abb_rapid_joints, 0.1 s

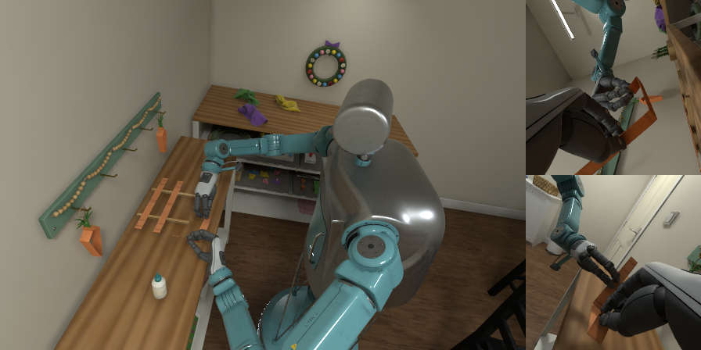R joints 62 33 -51 97 92 -60 -27, 502 -33 114, -9 36 -93, 28 90 32, 0, tips 16 41 124, 21 52 125, 4 53 125. L joints 70 50 -104 109 -100 -43 101, 519 74 106, 91 -38 -16, 23 79 -57, 0, tips 15 -42 123, 21 -52 125, 3 -51 125. Torso joints 232. Base. Camera 366 619 825, -3 -79 -62, -99 -7 14
T_ROB_R: MoveAbsJ [61.8,33.2,-51.2,97.2,92.4,-59.8,-27.2], vmax, fine, tool0;
T_ROB_R: g_MoveTo 0.0;
T_ROB_R: Set_thumb [15.5,40.8,124.2];
T_ROB_R: Set_index [21.1,52.3,125.2];
T_ROB_R: Set_middle [3.6,52.8,125.0];
T_ROB_L: MoveAbsJ [69.6,50.4,-104.2,109.3,-99.5,-43.2,101.1], vmax, fine, tool0;
T_ROB_L: g_MoveTo 0.0;
T_ROB_L: Set_thumb [15.3,-42.1,123.3];
T_ROB_L: Set_index [21.4,-51.8,124.6];
T_ROB_L: Set_middle [3.5,-51.4,124.9];
Set_torso [231.8];
Set_base [0.0,0.0,0.0];

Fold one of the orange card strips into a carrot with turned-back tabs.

T_ROB_R: MoveAbsJ [65.2,30.7,-54.4,96.1,88.9,-62.7,-23.6], vmax, fine, tool0;
T_ROB_R: Set_thumb [16.5,49.4,121.1];
T_ROB_R: Set_index [20.4,45.0,122.4];
T_ROB_R: Set_middle [3.9,49.3,123.3];
T_ROB_L: MoveAbsJ [71.3,51.8,-104.3,111.3,-98.7,-38.0,96.1], vmax, fine, tool0;
T_ROB_L: Set_thumb [21.4,-76.4,104.2];
T_ROB_L: Set_index [18.7,-28.9,111.7];
T_ROB_L: Set_middle [5.5,-35.8,115.2];
Set_base [-0.1,-0.2,0.0];
